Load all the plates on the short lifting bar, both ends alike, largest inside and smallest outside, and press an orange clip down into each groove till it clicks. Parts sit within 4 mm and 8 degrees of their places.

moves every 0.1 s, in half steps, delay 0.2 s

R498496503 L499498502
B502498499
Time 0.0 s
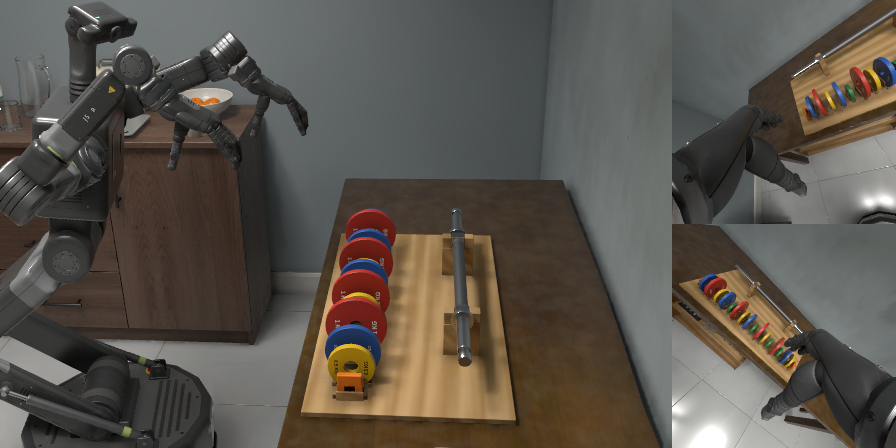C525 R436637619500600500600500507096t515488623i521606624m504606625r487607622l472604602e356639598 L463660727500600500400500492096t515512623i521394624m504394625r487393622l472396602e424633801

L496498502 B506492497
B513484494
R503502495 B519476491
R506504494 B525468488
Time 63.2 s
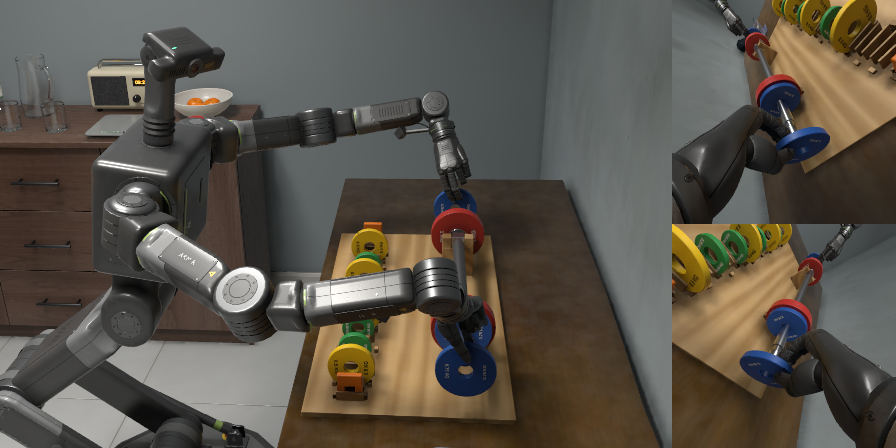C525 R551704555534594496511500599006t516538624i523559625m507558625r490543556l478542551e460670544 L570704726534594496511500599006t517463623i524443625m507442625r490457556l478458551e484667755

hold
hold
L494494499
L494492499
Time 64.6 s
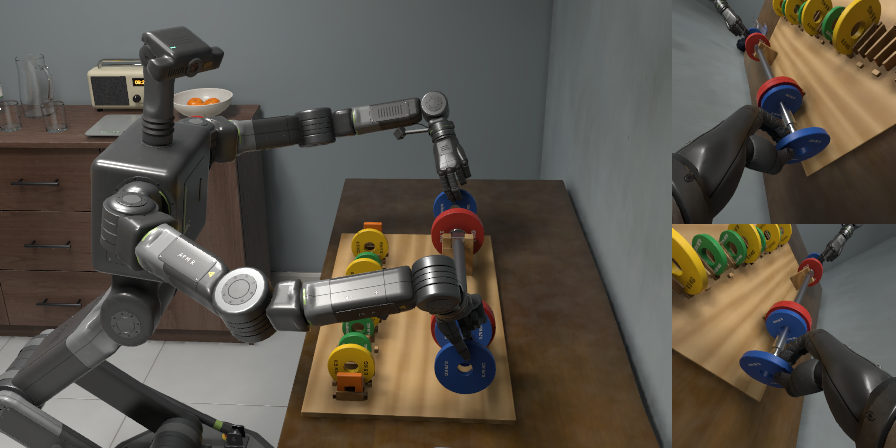C525 R550704556534594496511500599006t515538624i523558625m507558625r490543556l478542551e459670544 L570704725534594497510500599006t516463623i524443625m507442625r490457556l478458551e483667755

R500492523 L497492477
R499494525 L494492475
R499492530 L491492472
R499490530 L491492469
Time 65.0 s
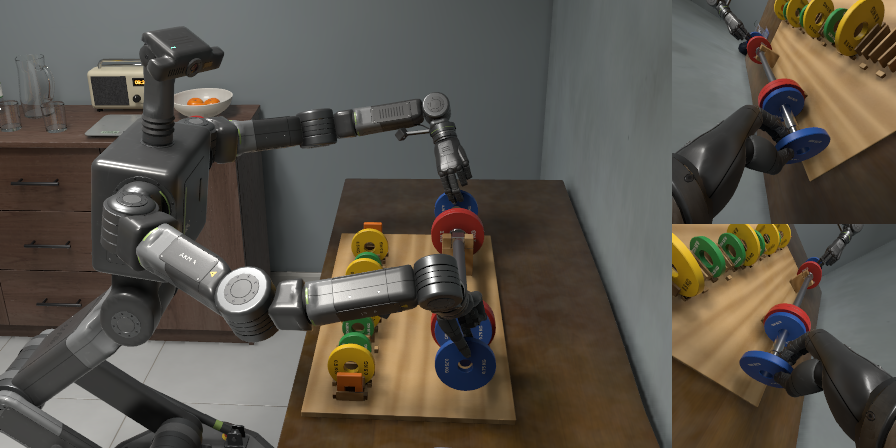C525 R551704560534594498510499600006t515538624i523558625m507558625r490543556l478542551e460671545 L570704722534594494512502599006t516463623i524443625m507442625r490457556l478458551e484667754

R499492532 L492492467
R499492532 L493492468
R498492534 L492492467
R499492532 L492492467497500501500
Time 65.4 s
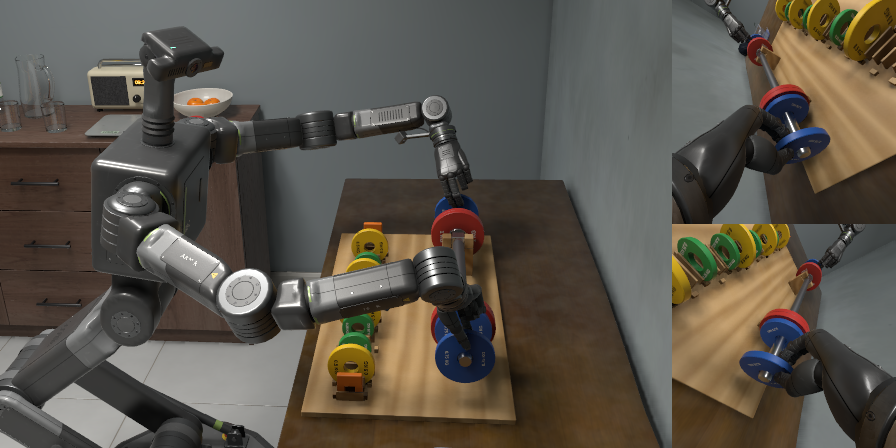C525 R552704566535594498510499600006t515538624i523558625m507558625r490543556l478542551e461672546 L569704715534594494512502599006t516463623i524443625m507442625r490457556l478458551e484668754

R499492530 L491492469e508498491
R498492522 L493492477500500500500e507496492
L494490487e504496493
Le504498493
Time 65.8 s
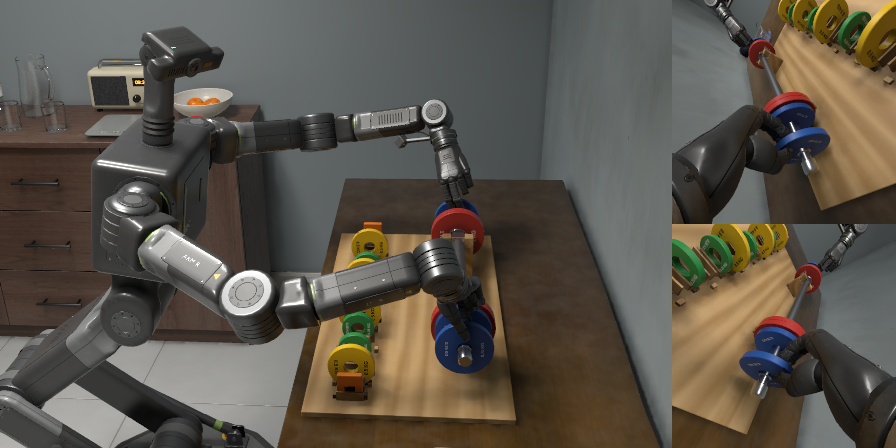C525 R552704573534594498510499600006t515538624i523558625m507558625r490543556l478542551e462673547 L568704708533594493512503599006t516463623i524443625m507442625r490457556l478458551e485669753

hold
R495492501
Rt507550463m498473482
R496496500t504541475i496477489m498479487 L497496501t502460476i495522489m498521487
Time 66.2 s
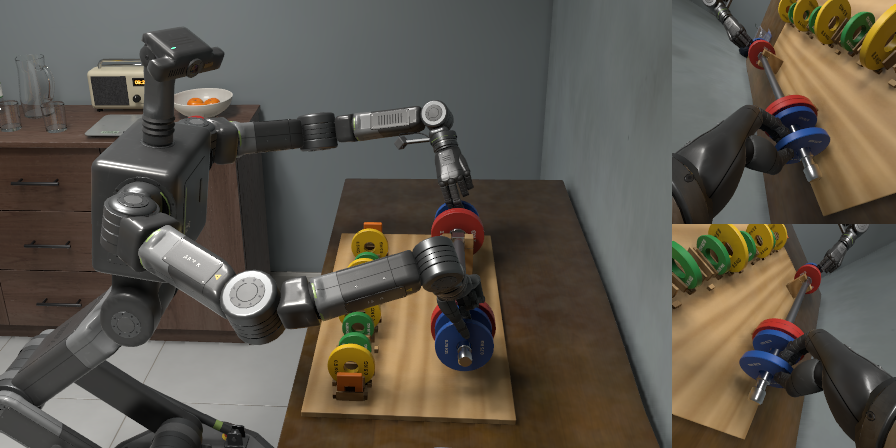C525 R553704573534594498510499600006t515538624i523558625m507558625r490543556l478542551e462673547 L568704707533594494512502599006t516463623i524443625m507442625r490457556l478458551e485669753

R497496498t501516494i499492497m499492496 L496496502t500485494i498508497m499508496
Rt501500500i500501500m501500500 Lt500501500i500499500m500499500
R497492498t500499500i500501500m500501500 L496492502t501501500i499498500
R497488498t500499500i499501500m500502500 L496488502t500501500i500498500m500498500
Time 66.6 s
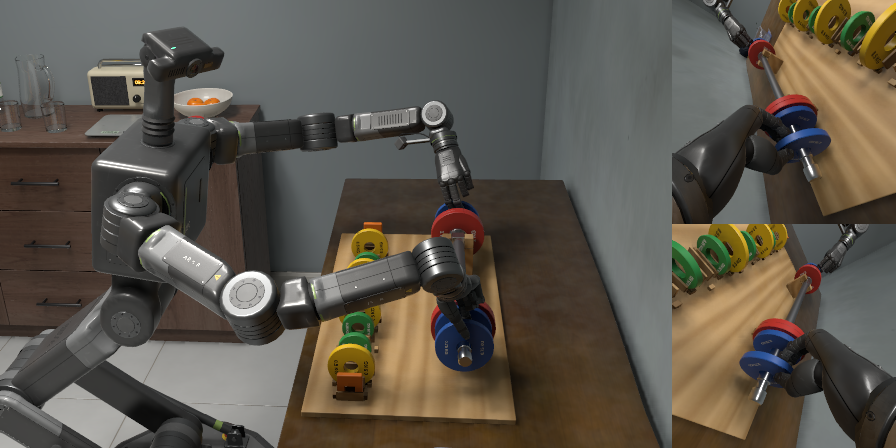C525 R553704573535594498510498600007t515537624i524559625m506559625r490543556l478542551e462673547 L568704708533594494512502599007t515464623i524442625m507441625r490457556l478458551e485669753

R497476498t500499499i500502499m500502499 L497476501t500501500i500498500m500498500
R497462498t500494499i500505499m500505499r500499501l500499501 L499462502t500505500i500495500m500495500r500501501l500501501
R493450500501506503500t500487500i500512500m500511500r500499502l500500503e500472496 L496454502499494502500t500511500i500490500m500490500r500501502
R488446504504514505500t500484501i500515501m500515501r500498506l500499503 L489452503498486503500t499515501i500485500m500485500r500502506l500501504
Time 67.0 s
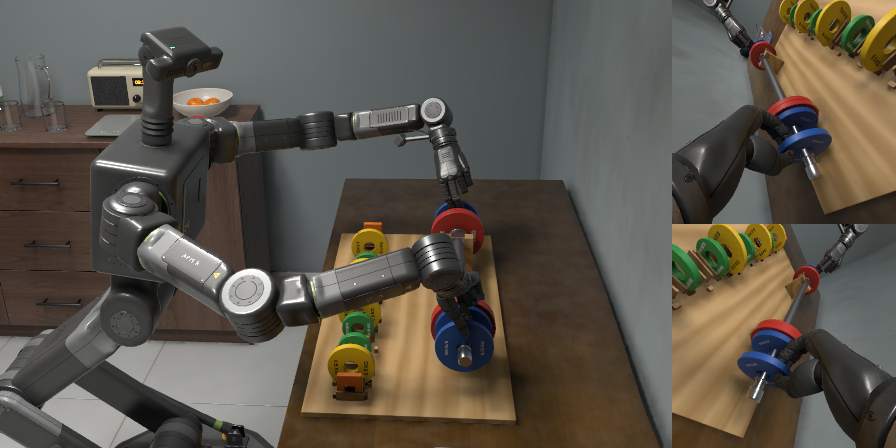C525 R552700573535594498510498600012t516535624i523562625m506562625r490543556l478542551e462671547 L568700708534594494512502599013t516466624i524439626m507439625r490457556l478458551e485667752

R479454511506524506500t500483501i500517501m500517501r500499504l501498506 L480456502496476507500t499517501i500483500m500483500r500501504
R473466521509530505500t500483500i500517500m500517500r500499507l501499503 L470464499495470509500t500517500i499483500m500482500l501501506e477488535
R467480532509534505500t500482500i500517500m500517500r500499505l500500503 L463476496492466509500t500518500i499483500m500483500r500500502
R463492539509534508500t500482500i500517500m500518500r500499503l500500502 L457488493492466509500t500518500i500483500m500483500l501501504
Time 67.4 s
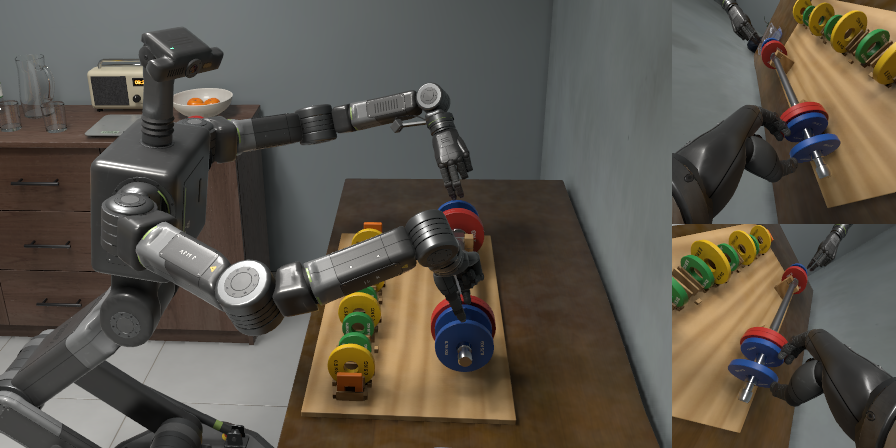C525 R550691575531595497523496597049t515516625i524580626m507580625r490541561l478540556e458668542 L566691708530595496499505600047t515484625i524421626m507421625r490459561l478460555e482664758

R461502542509534508500t500482499i500513500m500518500r500500502 L454500491492464509500t500518499i500483499m500483500r500500502l500500502
R460504544509536508500t500486498i500511498r500500501 L454502491492464509500t500514498i500487498m500486499r500500502
R459508545511536509500l501500501 L451506492494464510500m500492500r500500502l500500501
R459508545511536509500 L450508491494464510500t500504499r500500502
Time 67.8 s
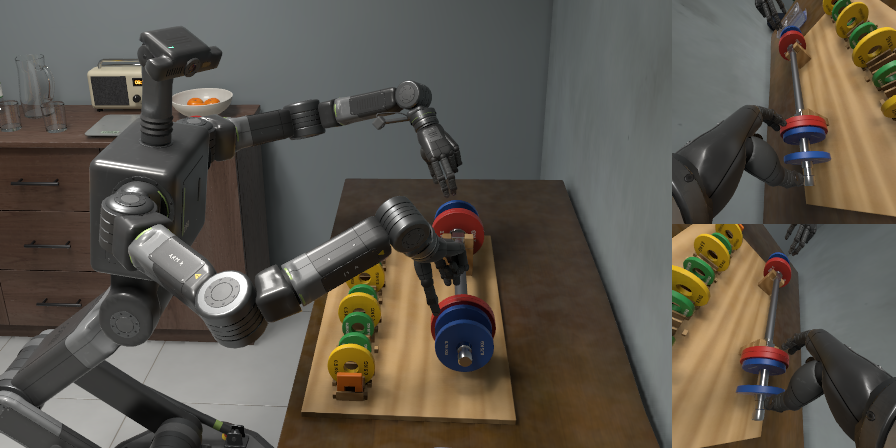C525 R542690583525597496547492588093t515494624i524601626m507603626r490540566l478540558e452670537 L557689707525597498473509596092t515506624i524399625m507399626r490459563l478461559e474665767

R459510545511536509500l501499501 L451510489491464511500i500499500r500500502
R461508546510536506500 L452510490491466511500
R461510546509536508500 L452510490491466511500
R461510546511536509500 L452510490494464510500
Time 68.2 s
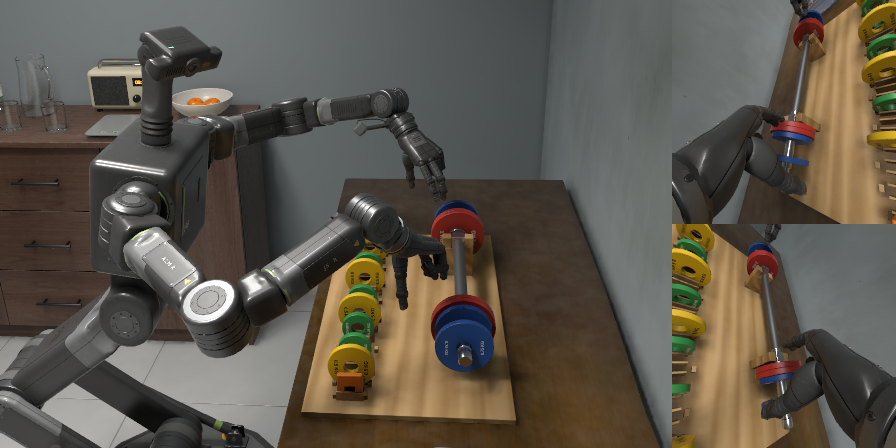C525 R533692593518598497569489571096t515488623i523601626m507606625r490540566l479539559e447671534 L546692705518598498448511585096t515512623i524394624m507394626r490459565l478461560e467665774

R459510545511536509500 L451510489494464510500e477490519
R460512544511536509500 L451508489492464509500
R459512545511536509500e511502509 L451508492491464511500
R460510544511534509500 L454510491491464511500
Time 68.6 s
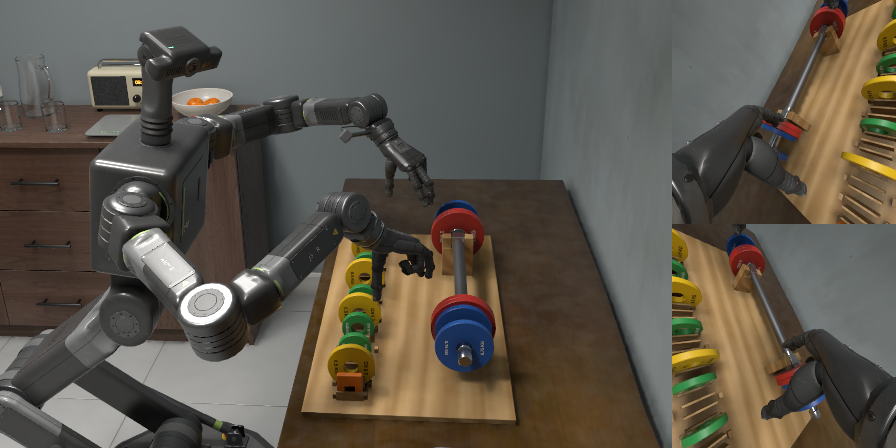C525 R524695603512599500586489550096t515488623i523601626m507606625r490540566l479539560e448672534 L536695703511599497427510567096t515512623i524394624m507394626r490459566l478461560e461663779

R460508544509534508500 L454512491493464512500
R460512544509536508500 L452514490493466512500
R463512543511536509500 L454514491492464509500
R465514540511536509500 L458514492492464509500
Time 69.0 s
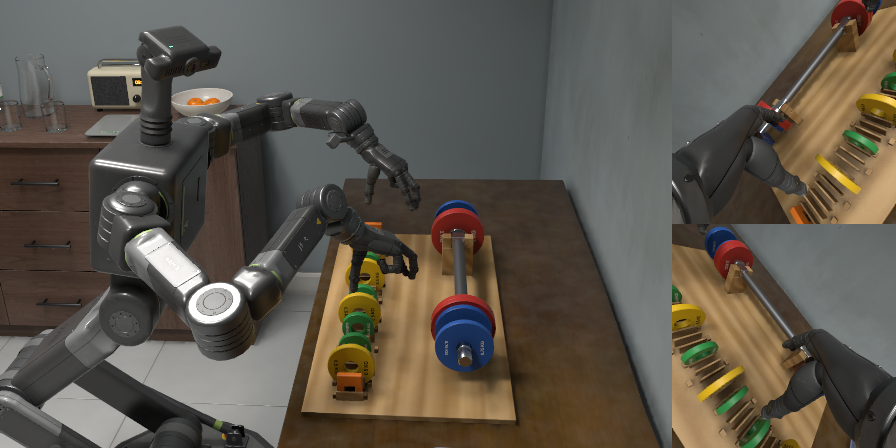C525 R516698612507600505597492525096t515488623i523601626m507606625r490540566l479539560e452674538 L526698701505600493411507545096t515512623i524394624m507394626r490459566l478461560e458663780

R469516533509532508500 L465514493494468510500
R475518527508528507500 L471516494495472509500
R483518518507524504500 L480516495496478507500
R487518511505518503500 L486516496497484505500
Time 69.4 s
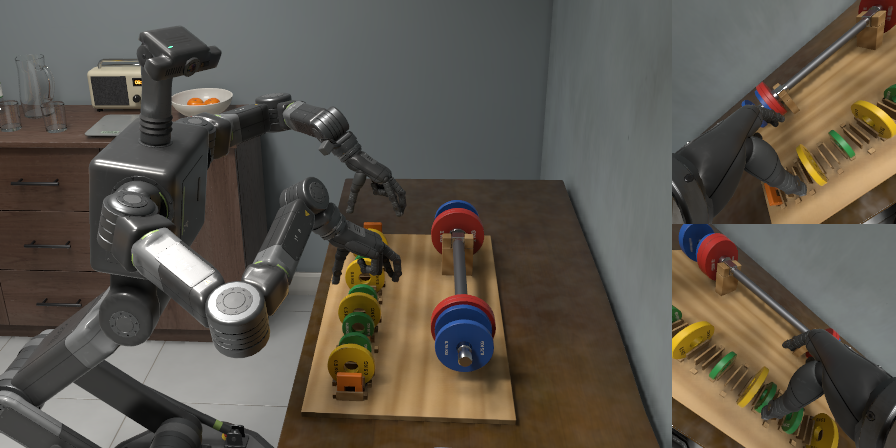C525 R509702621503599511600497500096t515488623i523601626m507606625r490540566l479539560e457677544 L517701699500599489402503521096t515512623i524394624m507394626r490459566l478461560e458665780

R492518505 L492518498498490503500
R497518501502502501500 L497518498
R498510499 L498510499
hold
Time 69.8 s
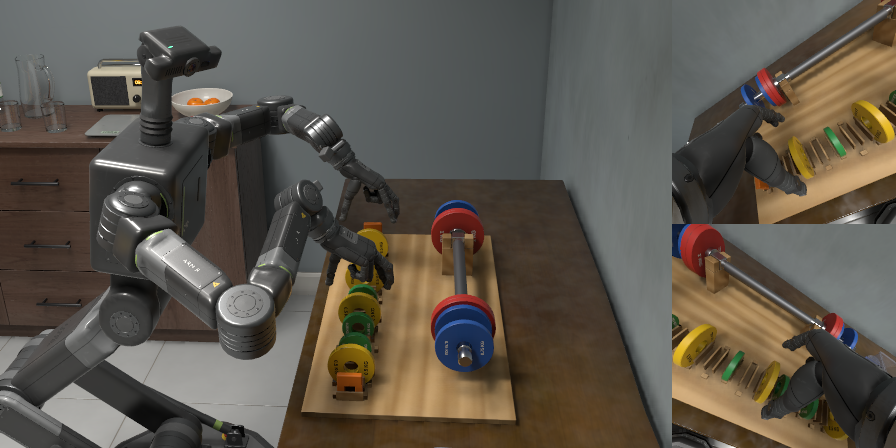C525 R507706623502599514599499489096t515488623i523601626m507606625r490540566l479539560e458680546 L515706698498599486401500510096t515512623i524394624m507394626r490459566l478461560e459666780

hold
R498498499
hold
R501500498 L501498498
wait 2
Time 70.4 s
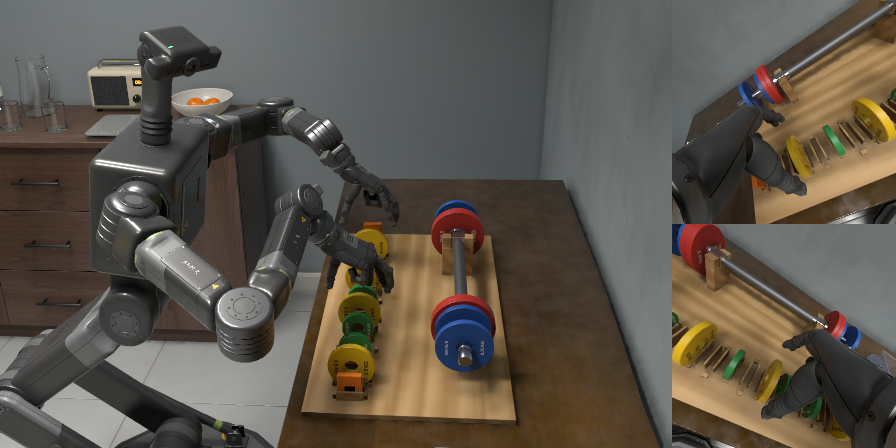C525 R507707623502599514599499489096t515488623i523601626m507606625r490540566l479539560e458681545 L515706698498599486401500511096t515512623i524394624m507394626r490459566l478461560e459666780

hold
hold
hold
R499498497
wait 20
Li498500500m499508500
Li496500500m498535493
Li493500499m499556471
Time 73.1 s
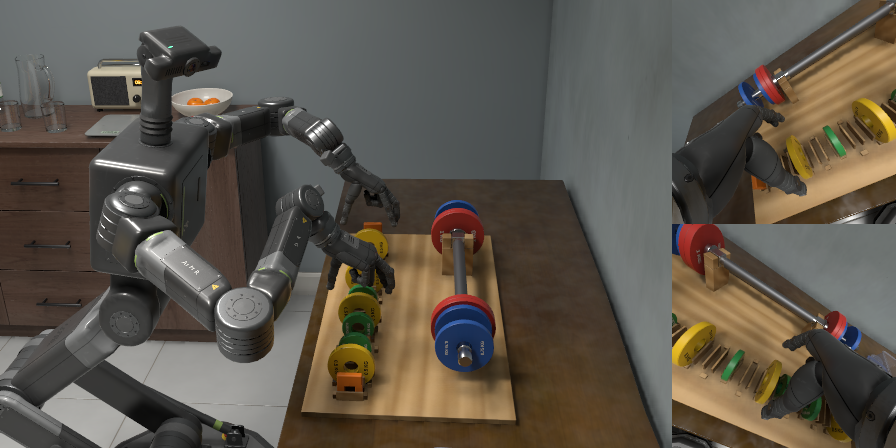C525 R507707623502599514599499489096t515488623i523602626m507606625r490540566l479539560e458681545 L515707698498599486401500511096t515512623i524394624m507394626r490459566l478461560e459666780

Li493500499m500550455
Lm503526462
hold
Lm500502493
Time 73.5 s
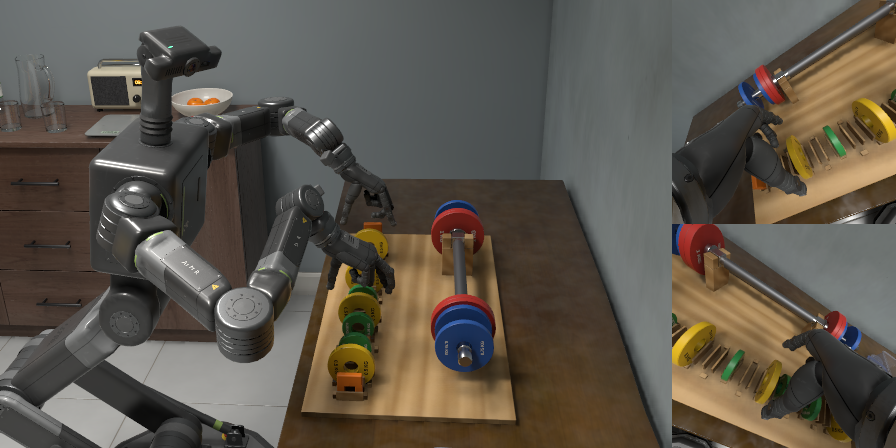C525 R507707623502599514599499489096t515488623i523602626m507606625r490540566l479539560e458681545 L515707698498599486401500511072t515512623i516397625m506454590r490459566l478461560e459666780

Li500496499m500500494
hold
hold
hold
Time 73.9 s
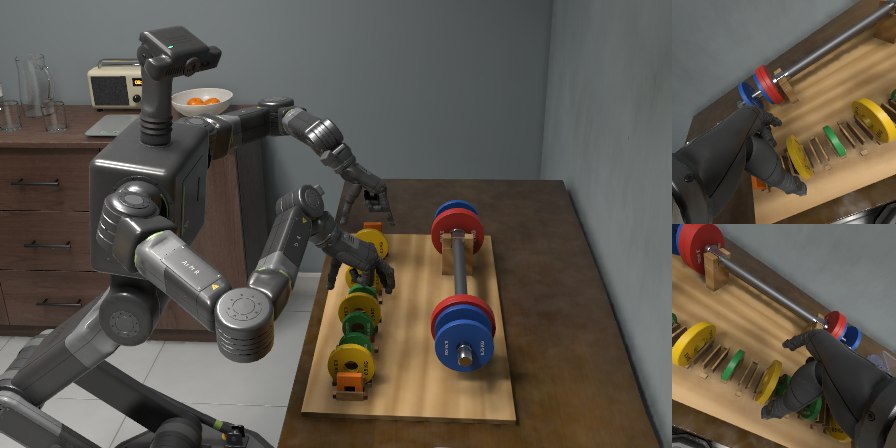C525 R507707623502599514599499489096t515488623i523602626m507606625r490540566l479539560e458681545 L515707698498599486401500511071t515512623i515396624m506456576r490459566l478461560e459666780

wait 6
Ri499504499m499492500
Ri496504498m498470494
Ri494503498m499447473
Ri493501499m500451456
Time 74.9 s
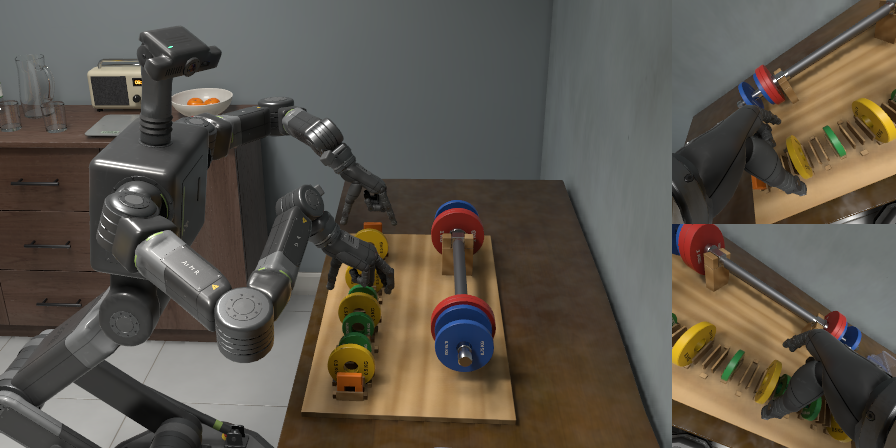C525 R507707623502599514599499489096t515488623i522605625m505594625r490540566l479539560e458681545 L515707698498599486401500511072t515512623i515394624m506456574r490459566l478461560e459666780

Ri498501500m499471460
Ri498501500m500492478
Ri498499500m501497491
Ri498499500m501499495
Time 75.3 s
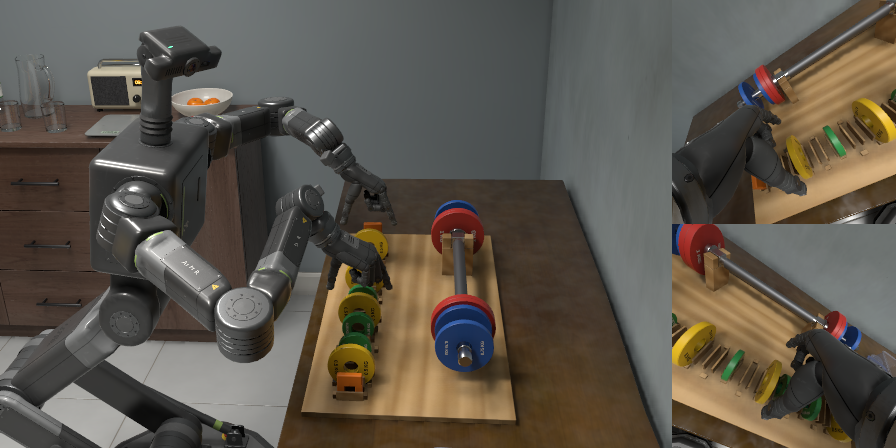C525 R507707623502599514599499489073t515488623i517606624m505545579r490540566l479539560e458681545 L515707698498599486401500511072t515512623i515394624m506456574r490459566l478461560e459666780

hold
hold
hold
hold
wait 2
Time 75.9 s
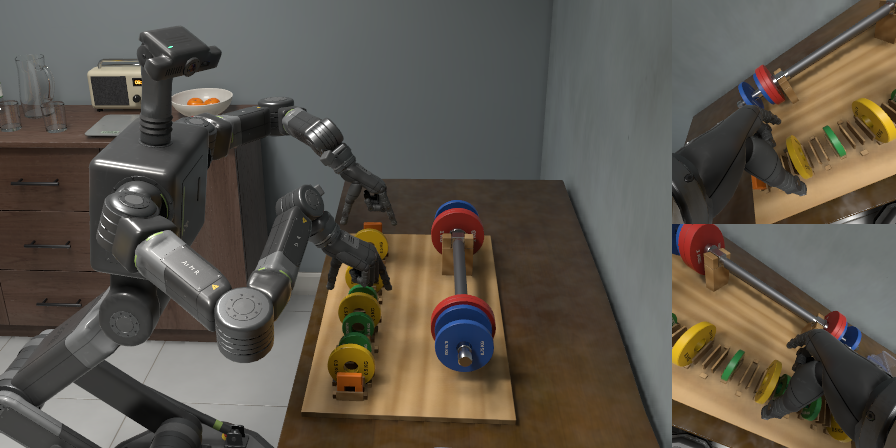C525 R507707623502599514599499489072t515488623i515605624m506544574r490540566l479539560e458681545 L515707698498599486401500511072t515512623i515394624m506456574r490459566l478461560e459666780

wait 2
R497512501499500502500 L500512500
R497528501e498508499 L500528500500502500500
R497544501e492516498 L499544502
R496550500e489522498 L497550501
R496546500 L497548501
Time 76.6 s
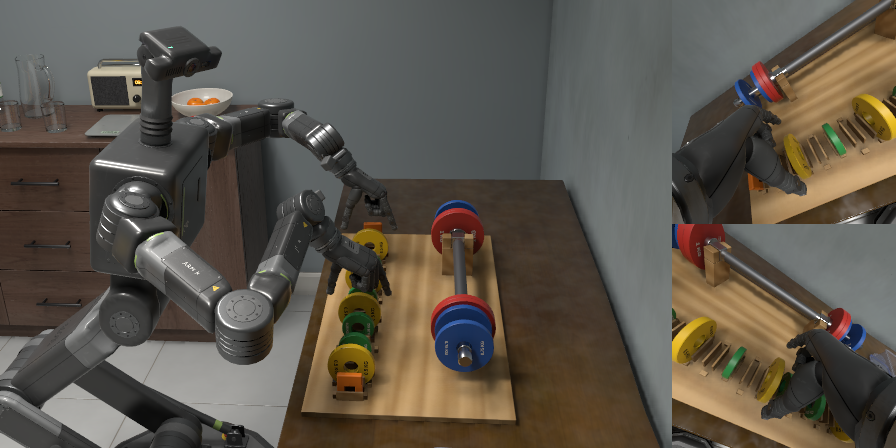C525 R507713623501599514599500489072t515488623i515605624m506544574r490540566l479539560e457683545 L516712698498599486401499512072t515512623i515394624m506456574r490459566l478461560e458669780

R498538499 L498540499
R498526499 L498528499
R498518499 L498518499
hold
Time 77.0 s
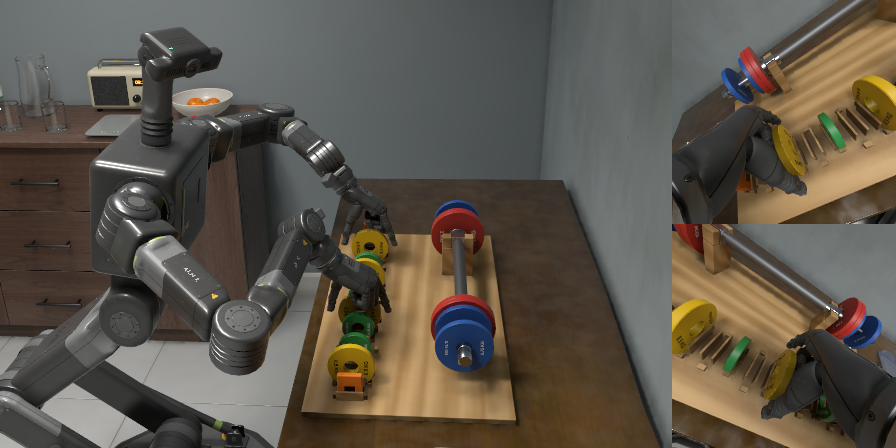C525 R507722623501599514599500489072t515488623i515605624m506544574r490540566l479539560e455687545 L515721699498599486401499511072t515512623i515394624m506456574r490459566l478461560e457672780

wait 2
L498498499
Rt500510502i500490502 Lt500491501i500504501
Rt500516502i500485502 Lt500485502i500509502
Rt500517501i500484501 Lt500484501i500513501
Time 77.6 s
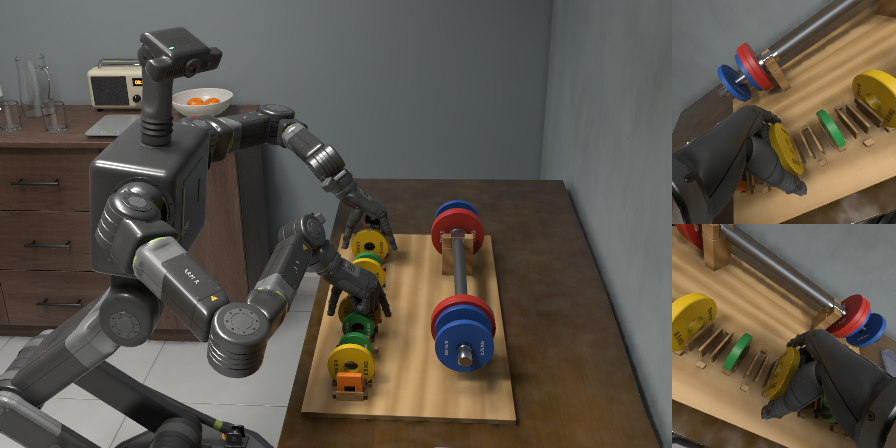C525 R507723623501599514599500489071t515489623i515605624m506544574r490540566l479539560e455688545 L516723699498599486401499511071t515512623i515394624m506456574r490459566l478461560e457672780

Rt500507500i500498500 Lt500493501i500514501
Rt500513502i501486502m500500498r500500498l500500499 Lt500492501i500507502
Rt500524501i501472502m500500497r500500497l500500497 Lt501479501i501519503m500500497r500500497l501500497
Rt501533500i502463500m500500497 Lt501465499i502530501
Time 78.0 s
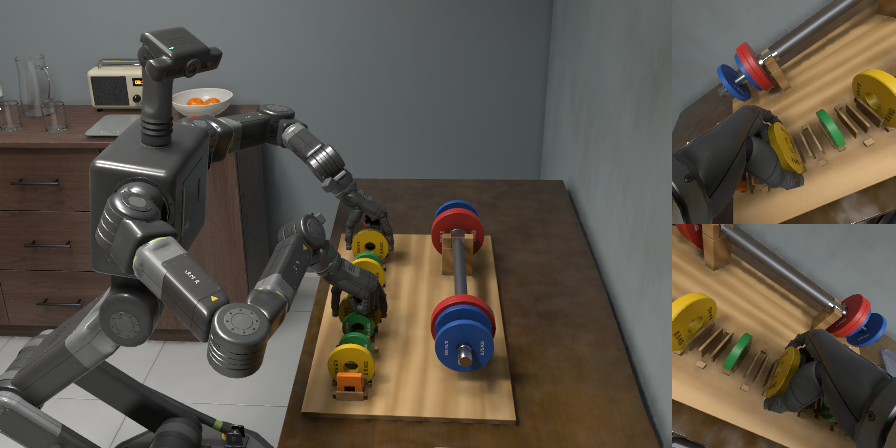C525 R507723623501599514599500489057t516499624i515598625m506544574r490540566l479539560e455688545 L516723699498599486401499511058t515502624i515404625m506456574r490459566l478461560e457672780

Rt501534499i502465499m500500497r500500497l501500497 Lt502464498i502534500m500500497r500500497
Rt501535498m500500497r500500497 Lm500500497r500500497l501500497
Rm500500497l501501498 Lm500500497
Rm500500497r500500497l500501498 Lm500500497r500500497
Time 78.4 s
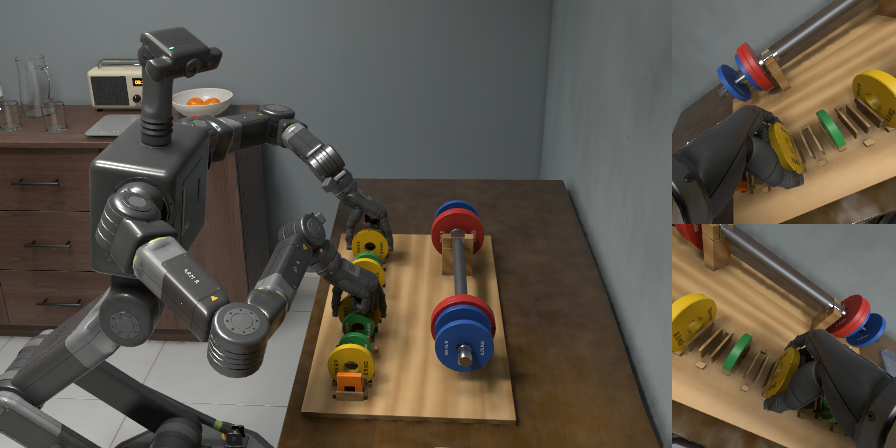C525 R507723623501599514599500489056t515498625i515595626m506544570r490540562l479539556e455688545 L516723699498599486401500511056t515501624i515404626m506456571r490459563l479461557e457672780

Lm500500497r500500497l500500498
R498494499m500500497r500501497l500500498 L498494499
R498482499 L498486499m500500497r500499497l500499498
R498464499m500500497r500501498l500501498 L498472499e501484503
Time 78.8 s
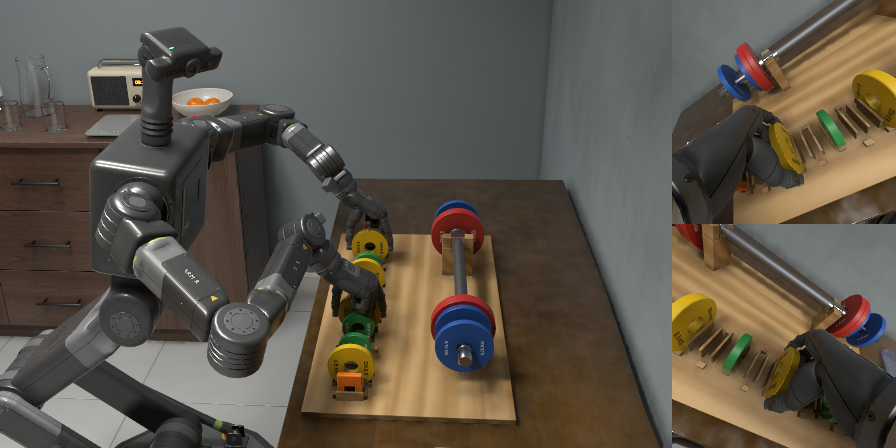C525 R507723623501599514599500489056t515499624i515595626m506544567r490540559l479540554e455688545 L515723699498599486401499511056t515501625i515404626m506456567r490460559l479461554e457672780

R498442499 L498456499m500500497l500499498
R503426495 L499444502
R512426484t502535498m500501499r499501499l500501499 L502448504m500499498r499499499l500499499
R522432471 L511456509
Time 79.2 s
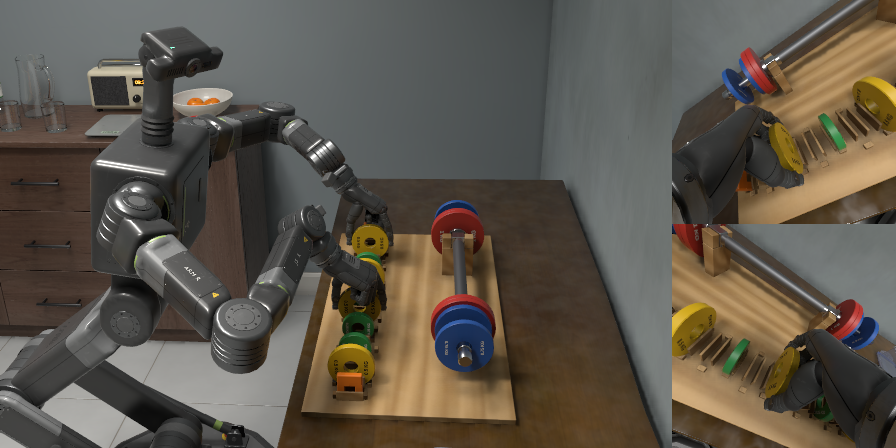C525 R507715623501599514599500489056t515499624i516595626m506544564r490541557l479541552e457683545 L515717699498599486401499511056t515501625i515404626m506456564r490459557l479460552e458669780

R525450454 L523468521
R527464435r500502499e472472465 L534474532
R525476415e453476453 L545482546
R524480400e444482453 L555490556
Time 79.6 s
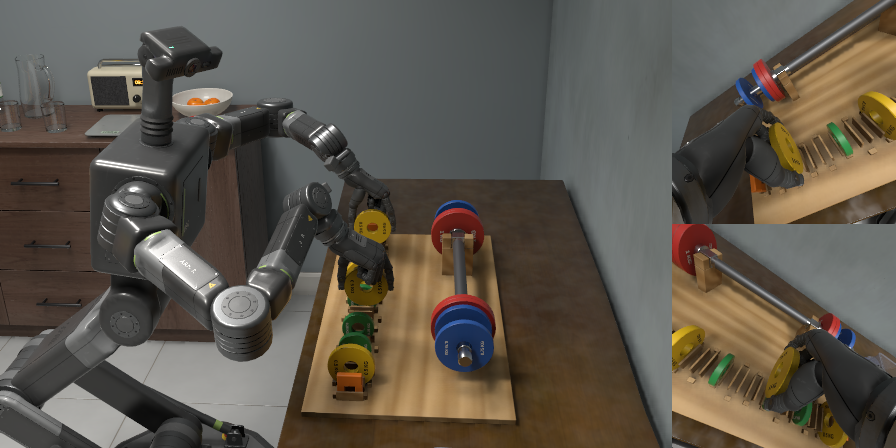C525 R512703616501599514599500489057t515499625i516595626m506545563r490542556l478542551e454677540 L519709702498599486401499511056t515501625i515404626m506455562r490458556l478459551e457667781

R526484394e442486456 L562492560
R526488397e447486464 L563496558
R528488398e453486470 L563498558
R528488398 L563498558
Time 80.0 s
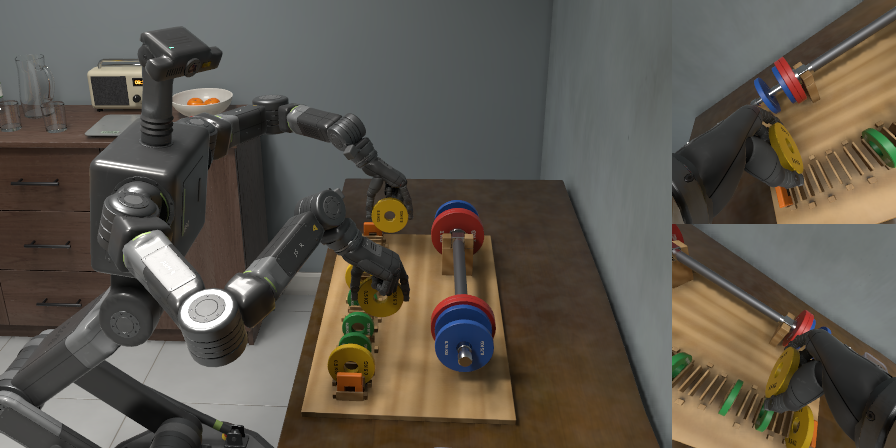C525 R518700595501599514599501489057t515499625i516595626m506545563r490543556l478542551e442673531 L532708714497599486401499512056t515501625i515404626m506455562r490458556l478459551e455666782

R530492399 L562498556
R536498405 L562498549
R547508409499502497500 L561502539
R555516419t503535498 L560502524
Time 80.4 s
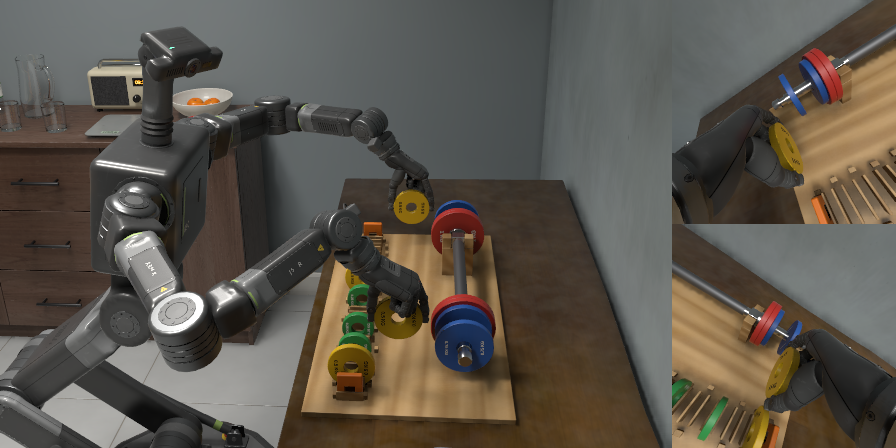C525 R525699573501599514599501489057t515499624i516595626m506545563r490543556l478542551e435672527 L546709727497599486401499512056t515501625i515404626m506455562r490458556l478459551e458667780

R563524430 L566504511
R562530446 L566504499e550502460
R558534465 L558502493
R553534481 L546498490
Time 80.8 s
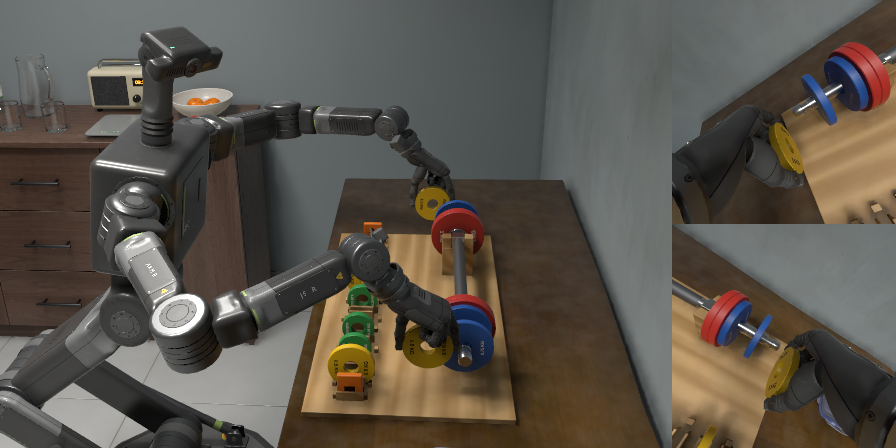C525 R538704556502599514599500489057t516499625i516595626m506545563r490543556l478542551e440674530 L560711731497599486401499512056t515501625i515404626m506455562r490458556l478459551e467668773

R541526497 L530498485
R530516508 L518496481
R516504516 L507494481
R503496518 L498494485
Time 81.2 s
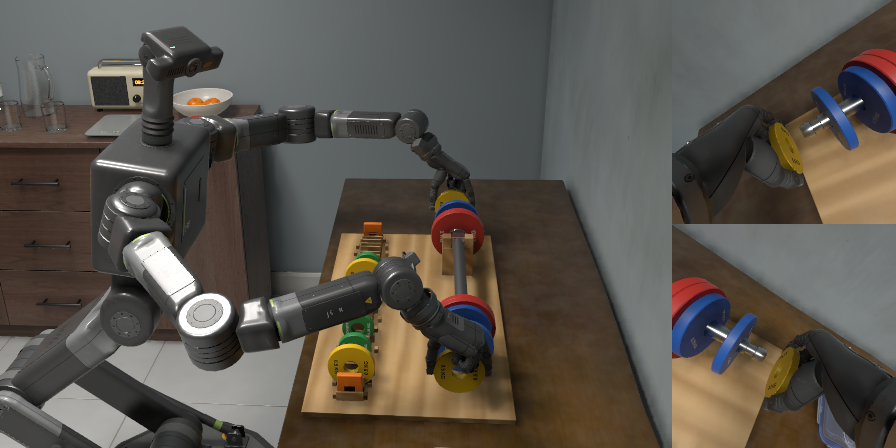C525 R549712553502599514599500488057t516499625i516595626m506545563r490543556l478542551e448676535 L570713729497599486401499512056t515501625i515404626m506455562r490458556l478459551e474669767

R499494513 L495494492
R497494505
hold
R497494501 L498494499
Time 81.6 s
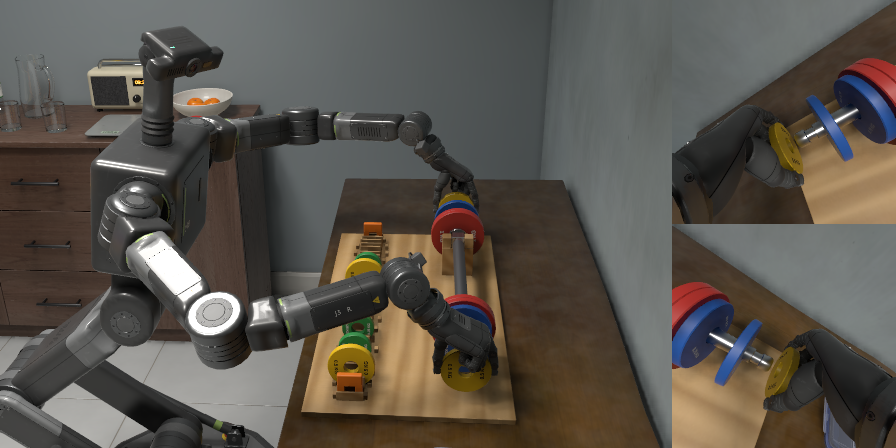C525 R551713556502599514599499488057t516499625i516595626m506545563r490543556l478542551e449677536 L570713726498599486401499511056t515501625i515404626m506455562r490458556l478459551e474669767

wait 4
R496494502 L496492500
L495492501
R496492500
L497494501
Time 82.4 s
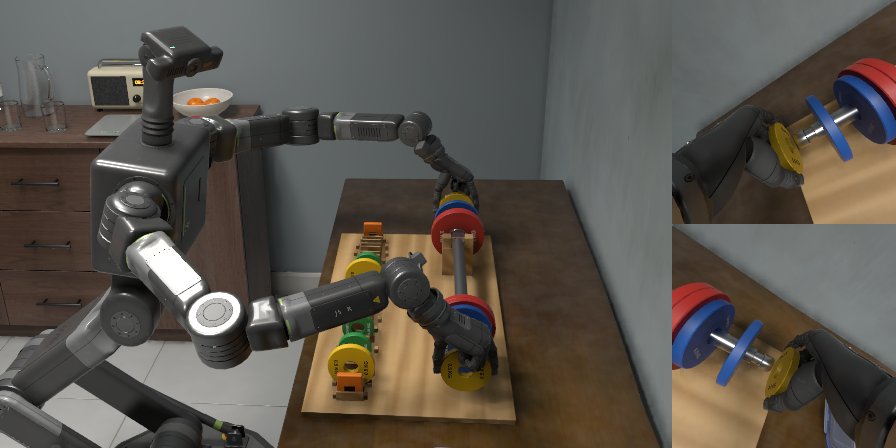C525 R551713556502599514599499488057t516499625i516595626m506545563r490543556l478542551e449677536 L570713726498599486401499511056t515501625i515404626m506455562r490458556l478459551e474669767

hold
R497494501
R499494506 L496494495
R499492513e508494502 L496492488
R499492521e510494503 L495492481
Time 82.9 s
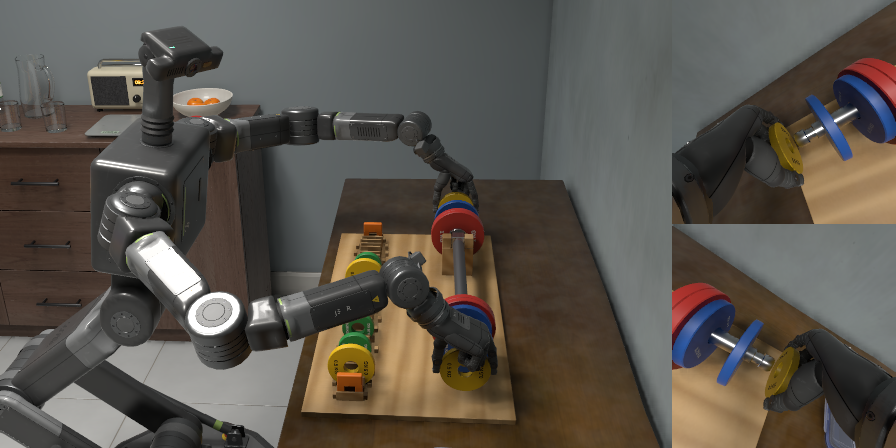C525 R551713556502599514599499488057t516499625i516595626m506545563r490543556l478542551e449677536 L570713726498599486401499511056t515501625i515404626m506455562r490458556l478459551e474669767

R499492521e510498506 L494492478
R501494526e513500510 L494492475
R501494529 L494492471
R501494533 L493494468
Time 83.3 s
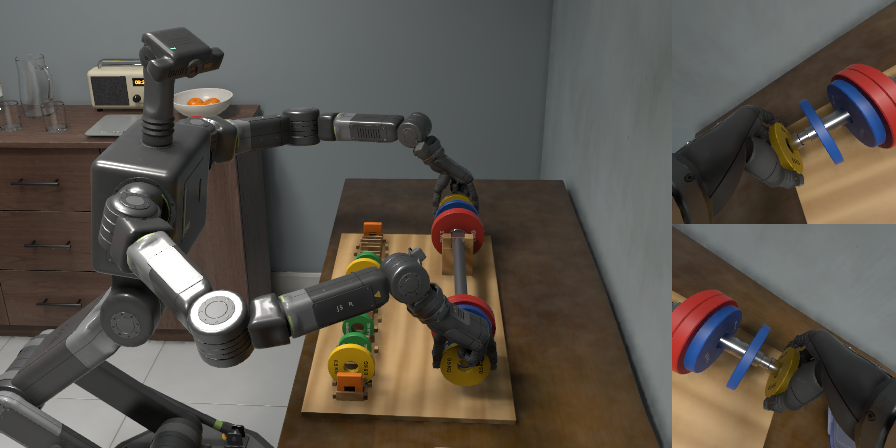C525 R551712560502599514599499488057t516499625i516595626m506545563r490543556l478542551e450676537 L570712722498599486401499511056t515501625i515404626m506455562r490458556l478459551e475669766

R500494531 L493494468
R500494531 L493494468
R500494531 L493494468
R502492532 L493494468
